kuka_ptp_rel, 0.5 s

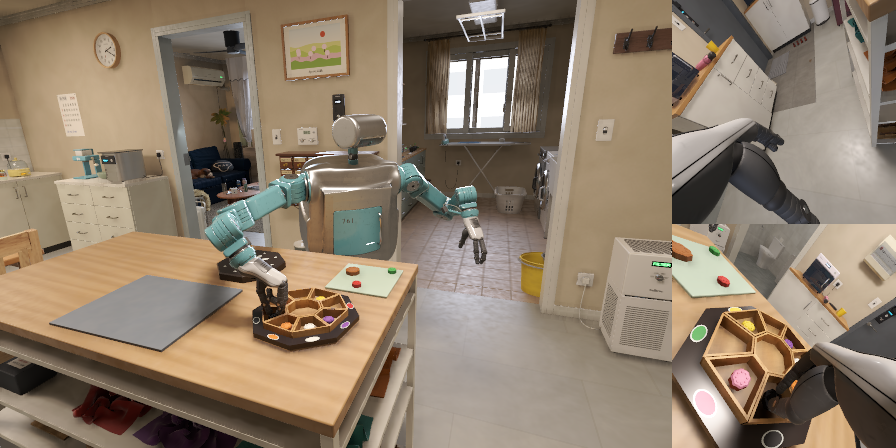R joints 91 50 -62 52 102 -78 -57, 643 -393 890, 1 -1 -100, 58 82 0, 3, tips 15 34 124, 16 58 125, 6 45 64. L joints -19 47 39 144 57 -92 20, 332 387 815, -19 0 -98, -98 0 19, 96, tips 15 12 123, 21 -106 124, 4 -106 125. Torso joints 188. Base. Camera 1461 -458 1337, -92 26 -28, 28 96 -4

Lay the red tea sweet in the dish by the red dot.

R: PTP_REL {A1 1.23, A2 -0.03, A3 0.17, A4 0.04, A5 -0.28, A6 -1.17, A7 0.71}
R: GRIP(6.8)
R: SET_thumb({thumb_x 0.0, thumb_y -7.2, thumb_z 1.5})
R: SET_index({index_x -0.2, index_y 7.1, index_z 1.7})
R: SET_middle({middle_x 0.1, middle_y -0.5, middle_z 6.2})
L: PTP_REL {A1 -0.03, A2 -0.04, A3 0.05, A4 -0.01, A5 0.02, A6 0.01, A7 -0.06}
